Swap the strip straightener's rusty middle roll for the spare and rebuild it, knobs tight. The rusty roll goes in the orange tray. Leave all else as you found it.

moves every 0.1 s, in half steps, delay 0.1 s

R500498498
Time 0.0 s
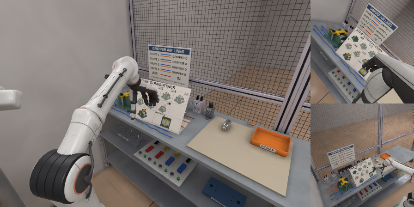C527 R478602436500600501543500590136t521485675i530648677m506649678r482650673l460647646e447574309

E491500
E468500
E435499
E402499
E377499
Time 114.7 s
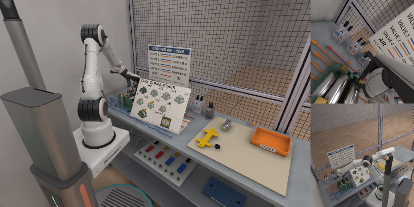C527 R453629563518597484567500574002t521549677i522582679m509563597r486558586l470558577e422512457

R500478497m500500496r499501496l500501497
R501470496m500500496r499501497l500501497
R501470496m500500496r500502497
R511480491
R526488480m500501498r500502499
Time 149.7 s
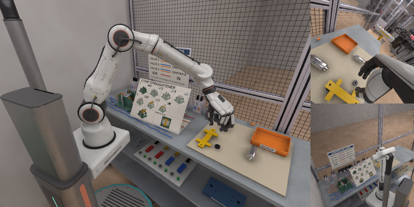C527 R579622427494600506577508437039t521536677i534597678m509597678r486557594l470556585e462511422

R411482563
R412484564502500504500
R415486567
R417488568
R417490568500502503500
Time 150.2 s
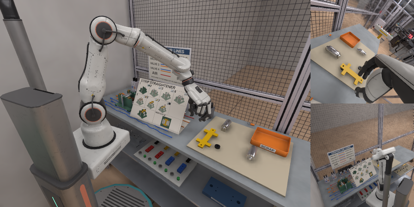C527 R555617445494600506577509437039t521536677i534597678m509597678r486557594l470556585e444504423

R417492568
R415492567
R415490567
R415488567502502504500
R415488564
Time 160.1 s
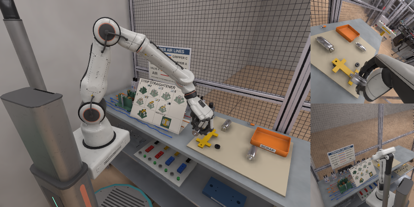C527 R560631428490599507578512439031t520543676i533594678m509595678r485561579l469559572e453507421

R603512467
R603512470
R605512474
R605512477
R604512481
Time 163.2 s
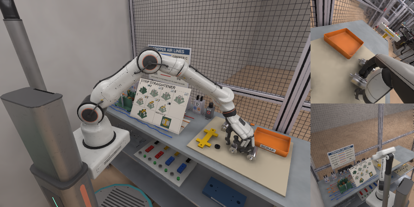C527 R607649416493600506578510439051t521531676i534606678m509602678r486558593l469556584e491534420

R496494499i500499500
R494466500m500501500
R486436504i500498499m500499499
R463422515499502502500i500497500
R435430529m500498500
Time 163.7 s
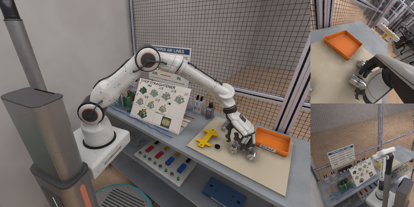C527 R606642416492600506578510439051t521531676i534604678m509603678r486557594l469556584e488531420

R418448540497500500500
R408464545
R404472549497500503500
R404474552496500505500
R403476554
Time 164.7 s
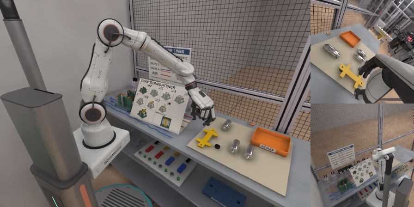C527 R559623442493600501578506437049t521531676i534601678m509602678r486557594l469556584e451506425

R411484563499500504500
R412486564497500503500
R414486566496502505500
R414486566
R412488564
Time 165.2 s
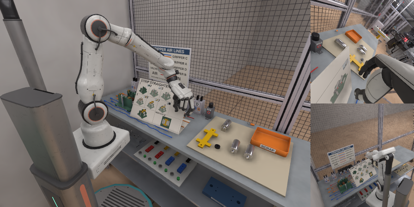C527 R535618460493600498577504436049t521531676i534601678m509602678r486557594l469556584e437503425

R411488563499500504500
R411486566
R412486564498500506500
R411486560498502506500
R411486560
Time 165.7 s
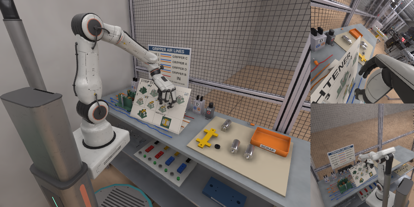C527 R511614477492600496577503436049t521531676i534601678m509602678r486557594l469556584e430502425

R409486562499502504500
R411486560
R409486559498500506500
R408484560498502506500
R409486559
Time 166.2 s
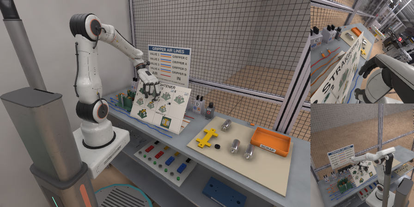C527 R486610494492599494576502435049t521531676i534601678m509602678r486557594l469556584e428502429

R411488560499502504500
R414490563
R415494567499500504500
R419498572496500505500
R426502579
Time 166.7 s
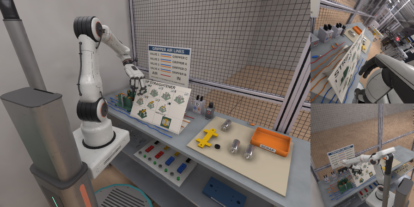C527 R462607511491599492574502433049t521531676i534601678m509602678r486557594l469556584e426505439

R434508586499500504500
R443514591499500504500
R454522595499500504500
R466530597499498504500
R477536599
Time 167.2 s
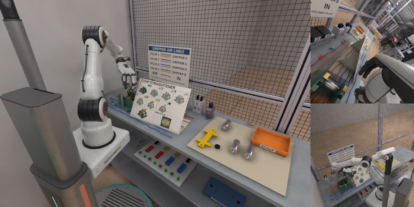C527 R444609535489599488574500433049t521531676i534601678m509602678r486557594l469556584e422515462

R487536592500496503500
R495530573
R498522551
R500510524
hold
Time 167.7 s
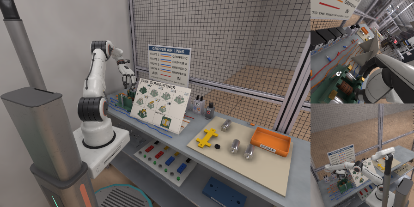C527 R440618557488598485576499434049t521531676i534601678m509602678r486557594l469556584e421533483

hold
hold
R501500498500500500500
Rt500500501i500501500
Rt500493502i499510502m499492495
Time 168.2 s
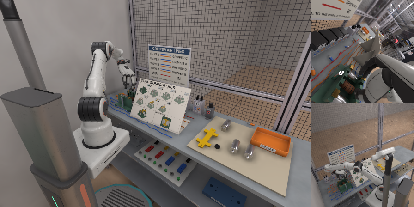C527 R440618558488598487576500435049t521531676i534601678m509602678r486557594l469556584e421534483

Rt500478503i495526503m498471475
Rt500463501i494538500m499464452
Rt501461497i493535496m501472441
Ri492521495m502487458
Rm501499479
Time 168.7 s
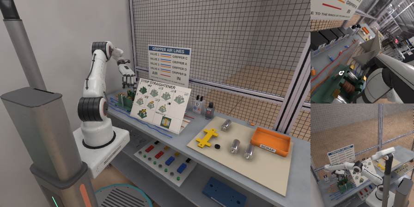C527 R440618558488598486576500435085t521496678i528640679m508564630r486557594l469556584e421534483

Rm500500490
hold
hold
Rt500510501i500494501
Rt500516501i500488501
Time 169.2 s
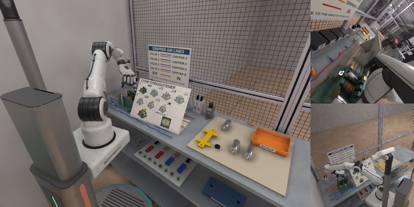C527 R440618558488598486576500435098t522485675i522646677m508562606r486557594l469556584e421534483

Rt500515501i500489501
Rt500512500i500492499
Rt500512500i500492499
Rt500513500i500490499
Rt500513500i500489500
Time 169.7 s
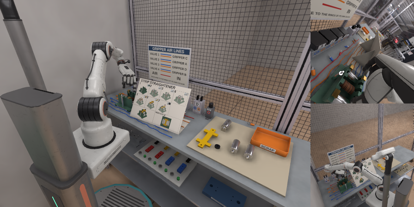C527 R440618558488598486576500435070t522505677i522630678m508562605r486557594l469556584e421534483

Rt499511500i499488500
Rt499510500i499487500
Rt500509500i500488500
Rt500509500i500488500
Rt500509500i500488500
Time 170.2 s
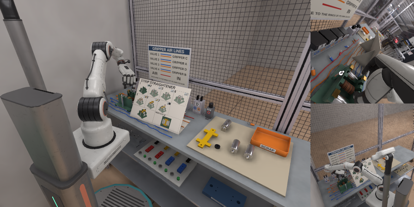C527 R440618558488598486576500435043t521523677i521611678m508562605r486557594l469556584e421534483

Rt500509500i500488500
Rt500509500i500495500
Rt500503500i500495500
Rt500504500
Rt500504499i500493499
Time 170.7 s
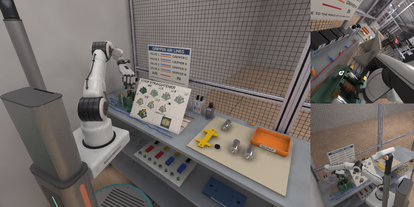C527 R440618558488598486576500435024t521535677i522599678m509562605r486557594l469556584e421534483

Rt502518496i502481495m500500497r500501497l501500497
Rt500503499i500496499m501500500r500501500l501500500
Rt500497501i499505501m500500501r500500501
hold
hold
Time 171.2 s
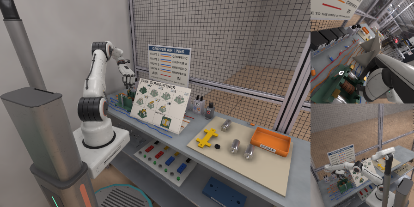C527 R440618558488598486576500435012t522542675i522590677m509562605r486557593l470556584e421534483

hold
Rt500499500
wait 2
R501522496
R500546497
R501560498
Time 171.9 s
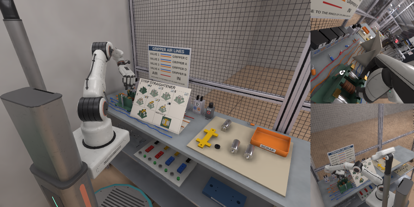C527 R440622558488598486576500435020t521537676i522595678m509562606r486557594l470556584e421534483

R501560498
R501562496
R501558496i501500500m499500500
R501550498
R501540498
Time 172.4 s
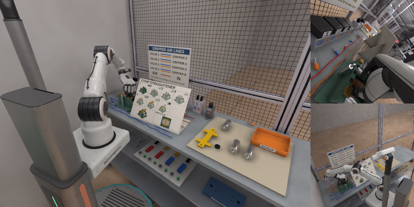C527 R440639558488598486576500435020t521537676i522595678m508562606r486557594l470556584e421539487

R500534497
R500528497
R501516498
Ri499500500
Rt500497501i499501500
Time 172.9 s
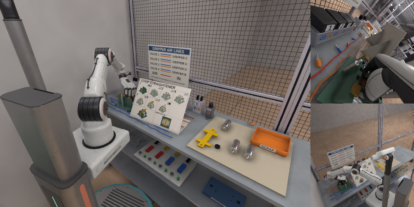C527 R441646558489598486576500434018t521539676i523595678m508562606r486557594l470556584e421542490

hold
Rt501499501i499500500
Rt502514497i502486497m500500497r500500497l500500498
Rt503527492i504473492m500499495r500500496l500500496
Rt504535487i505465487m501500495r500500496l501500496
R501504496m501500495r500500496l501501496
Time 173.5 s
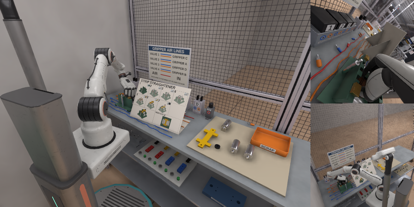C527 R440646558489598486576499434015t521542676i523594678m508562602r486557591l470556582e421543490

Rt504535488i505464487m501500496r500500496l501501496
Rm500500496r500501496
Ri506465487m500500496r500501496l500501497
Rm500500496r500501496l500501497
Rt504534488m500500496r500501496l500501497
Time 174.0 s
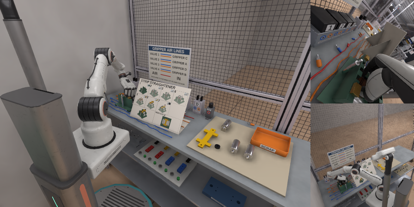C527 R441646558489598486576500434015t521542676i522593678m509562595r486557585l470557576e421542490

R501488496t503532489i504468489m500500496r500501496l500501497
R501466496t503530490i504470490m500501496
R501444498t503529490i504471490r499502498l500501498
R501432498t503528491i504472490m500502498
R503434500r499502499
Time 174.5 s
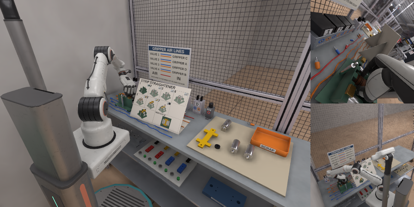C527 R440639558488598487576500435015t521542676i523593678m509563590r486559580l469559573e421540488

R503444500t503527492i503472491r500502499
R501458498i503473491
R503468497
R509476489
R520484480
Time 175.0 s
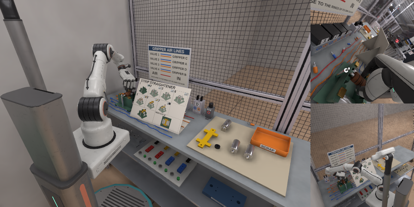C527 R441628558488598487576500435016t522541676i521593678m509564589r486561579l469559572e421536485

R527494475t502527492
R527496475
R517502483
R508506491
R504506495
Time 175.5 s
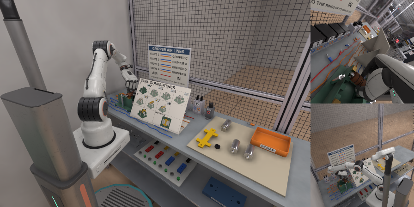C527 R446629554488598487576500435016t522541677i521593678m509564589r486561579l469559572e423532482

R504504495t501527492i505474492
R503500497
R496498502
R496496502
R501498496
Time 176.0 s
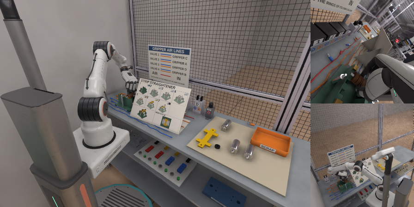C527 R446631554488598486576500435016t521542676i523594678m509564589r486561579l469559572e423533482

R504502495
R503504497
R503502497
hold
hold
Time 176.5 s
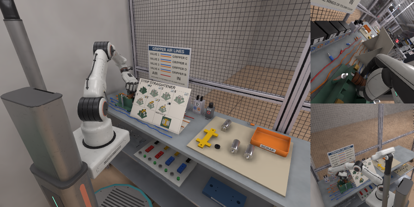C527 R446633554488598486576500434016t521542677i523594678m509564589r486561579l469559572e423533483

R501502496
R501512496
R501516498
R501514498
hold
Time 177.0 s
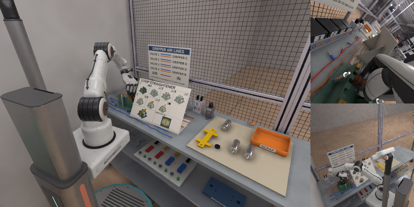C527 R446636554488598486576500434016t521542677i523594678m509564589r486561579l469559572e423534484

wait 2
R501502496t501513496i501486496
Rt500499500i500499500
Ri500501500
R500500497t500499500i500502500
R500500497t500499500i500502500
Rt500498500i500502500
Ri501502500
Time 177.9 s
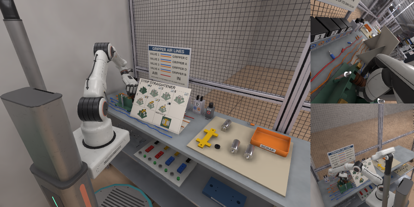C527 R446637553488598486576500435020t521539677i523597678m509564589r486561579l469559572e423535484

Ri500501500
Rt500498500i499499500m500498507r500499502l500499502
Rm500499508r500497509l501497508
Rm500499508r500498506l501498506
Rr500499504l502497506
Rt501500500m500500503r500497505l501498504
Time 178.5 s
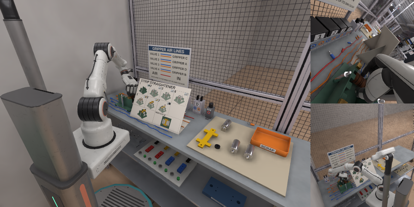C527 R446637553488598486576500435022t521536677i522597678m509563597r486559586l469557578e423535484

R501482498m500500503r500497505l501498504
R501454498m500500503
R500436497m499500503r500500503l500500502
R501438496m499500503r500501502l500501502
R501458498m500500503
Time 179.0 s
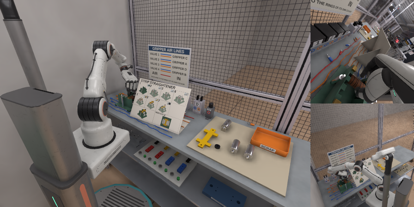C527 R446628553488598487576500435022t521536677i522597678m509562601r486556592l470554583e423532482

R501480498m500500503r500501501
Rm500500503
hold
hold
Rt500499500i499502500m500500501
Rt499488502i501515502m499501514
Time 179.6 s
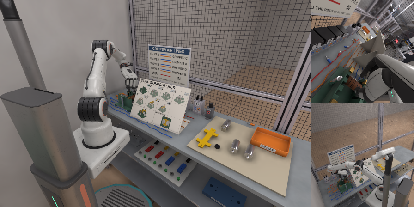C527 R446624553488598486576500435022t521536677i522597678m509562605r486557593l470555584e423531481

Rt499470503i505533503m498518547
Rt500458500i510544499m498559567
Rt501460496i506533497m500576556
Ri507520496m502567525
Rm502536503
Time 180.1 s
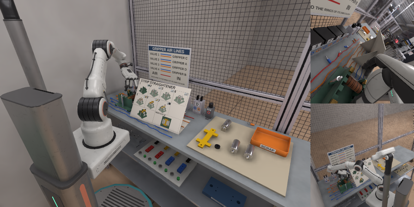C527 R446624553488598486576500435122t521491677i530644678m507625678r486557593l470555584e423531481

Rm501515499
hold
Rt500509501i500496500m500494500
Rt500515501i500491500m500488500
Rt500517501i500490500m500488500
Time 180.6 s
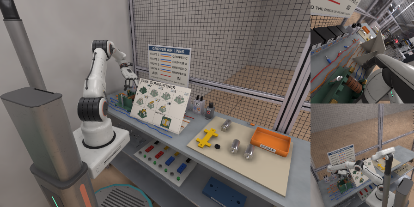C527 R446624553488598486576500435133t522489676i533643679m509645678r486557593l470555584e423531481

Rt500514500m500488500
Rt500514500i501493499m500488500
Rt500515500i501489500m500488500
Rt500515500i500488500m500488500
Rt500512500i500488500m500488500
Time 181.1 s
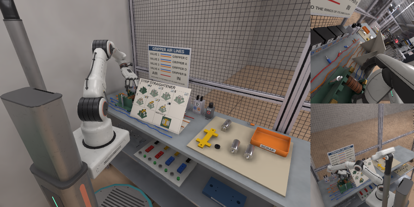C527 R446624553488598486576500435091t522514676i534628678m508625678r486557593l470555584e423531481

Rt500510500i500488500m500488500
Rt500508500i500488500m500488500
Rt500508500i500488500m501488500
Rt500508500i500488500m501488500
Rt500506500i500488500m500495500
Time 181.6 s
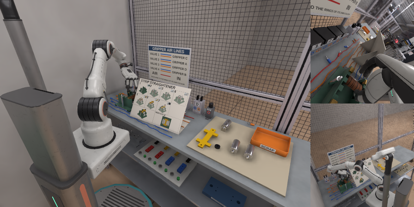C527 R446624553488598486576500435058t522528676i534609678m509606678r486557593l470555584e423531481

Rt500501500i500495500m500495500
Rt500502500i500496500
hold
Rt500499500i500499500
Rt500502500i500498500m500498500
Rt500501500i500499500m499500500
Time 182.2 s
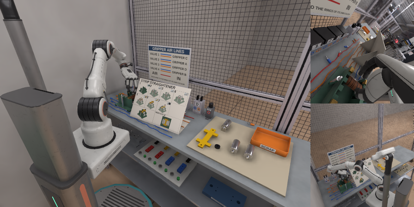C527 R446624553488598486576500435045t522533676i534599678m509599678r486557593l470555584e423531481

Rm500501500
Ri500501500m500501500
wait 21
R501474496503500500500i500499500
R501454496507500498500t500510498i499494499m500495499r500500499l500501499
R501464493517500496500t500502500i500497500m500498500r500500501l501500500
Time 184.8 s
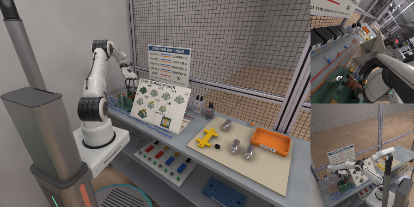C527 R446622553488598487576500435044t522534676i534599678m509599678r486557593l470555584e423530480

R498490490525500495500t500511498i499494499m500494499r500500499l500500499
R498500490525500495500t502522494i499489497m499489496r500501496l500501497
R499498492518502497500t500497501i500501500m500501500r499500500l500500501
R500498494508502499500i501505501r500500502
Rr500500503l500500502
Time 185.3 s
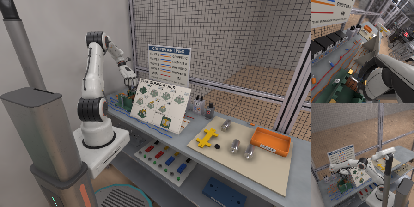C527 R446618553492600506575510435015t523553673i533588676m508589675r486557591l469556582e422520469

Rt499494501m500502501l500500501
hold
Rl501500500
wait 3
R503520497
R503542497
